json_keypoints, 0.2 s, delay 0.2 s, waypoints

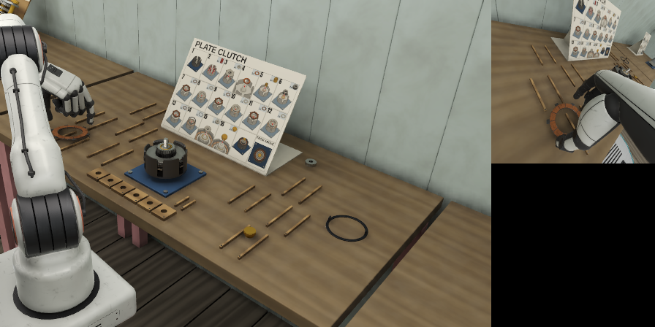R 414 553 54, 8 8 -99, 67 -75 0, 70, tips 22 4 177, 21 129 178, 9 61 105, -14 57 94, -30 56 85. Base. Camera -298 -811 802, 64 57 -51, 70 -71 7
{"arm": {"points": [404.2, 544.1, 173.4, 384.1, 586.8, 54.3, 444.0, 519.9, 54.1], "thumb": [21.6, 4.1, 176.8], "index": [21.3, 129.0, 177.8], "middle": [9.2, 61.5, 105.0], "ring": [-13.9, 56.7, 94.0], "little": [-30.3, 55.6, 84.8]}, "base": [0.0, 0.0, 0.000]}

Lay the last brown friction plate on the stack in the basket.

{"arm": {"points": [405.1, 542.1, 173.3, 385.0, 585.1, 54.3, 444.9, 518.1, 53.9], "thumb": [21.6, 4.0, 176.8], "index": [21.3, 129.2, 177.8], "middle": [9.2, 61.5, 105.1], "ring": [-13.9, 56.7, 94.1], "little": [-30.1, 55.7, 84.8]}, "base": [0.1, 0.2, 0.000]}
